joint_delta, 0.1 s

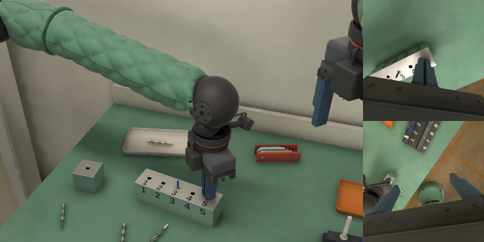R joints 104 22 -71 76 -83 115 -122, 846 -44 333, 0 0 -100, 0 -100 0, 110. L joints 114 42 -113 103 106 -80 53, 779 192 69, 0 0 -100, -5 -100 0, 3. Torso joints 445. Camera 467 -335 655, 36 74 -56, 90 -43 0

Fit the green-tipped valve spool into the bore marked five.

L496501500501498502500497
